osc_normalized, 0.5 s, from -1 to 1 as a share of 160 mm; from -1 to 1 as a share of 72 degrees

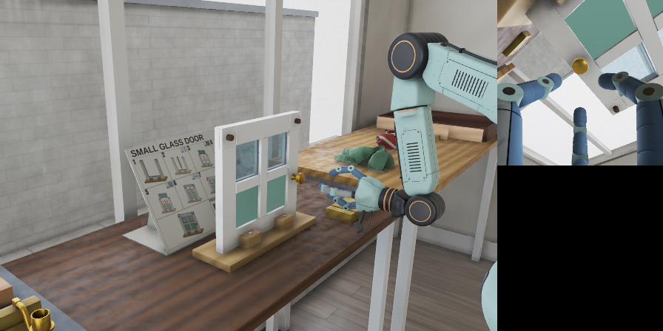R 511 20 146, 97 25 0, -9 37 92, 50, tips 0 -33 147, 28 16 146, -29 17 147. Base. Camera -266 849 525, 78 -56 -28, -58 -81 1

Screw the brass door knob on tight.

done
